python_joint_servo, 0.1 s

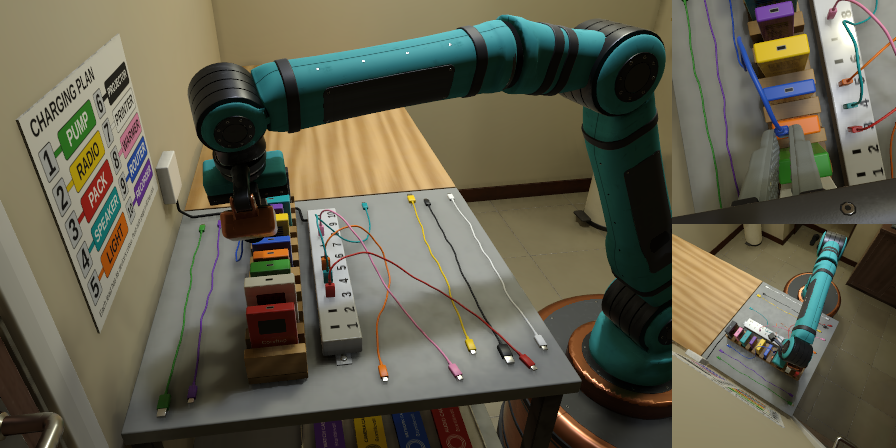R joints -11 21 72 -21 93 -81, 845 76 986, -3 -38 -93, -100 -3 5, 11. Base. Camera 774 774 1399, -6 -85 -53, -99 10 -4
arm.servo_j([-0.199, 0.364, 1.257, -0.373, 1.629, -1.414])
arm.gripper.move(0.011)
base.move(0.000, 0.000, 0.000)

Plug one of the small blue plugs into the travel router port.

arm.servo_j([-0.226, 0.335, 1.368, -0.596, 1.587, -1.318])
arm.gripper.move(0.000)
